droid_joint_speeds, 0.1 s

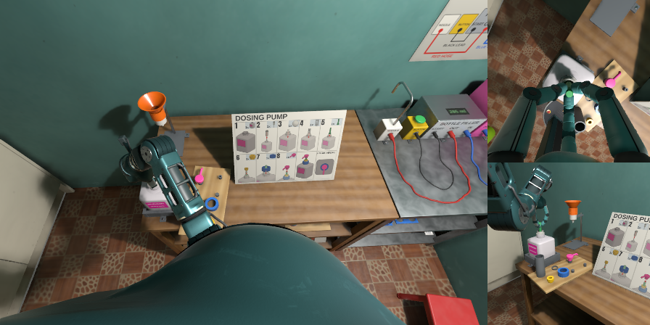R joints -40 21 97 37 -83 117, 415 373 206, 21 20 -96, 28 -95 -14, 8, tips 0 -11 152, 11 6 152, -11 6 152. Torso joints 757. Base. Head 8 58. Camera 98 10 878, 52 7 -85, 14 -99 0

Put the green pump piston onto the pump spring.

[0.00, 0.00, 0.00, 0.00, 0.00, 0.00, 1.00, 0.000, -0.049, 0.031, 0.061, 0.035, 0.035, -0.063, 0.026, 0.043, 0.000, 0.000, 0.000, 0.00, 0.00, 0.00]
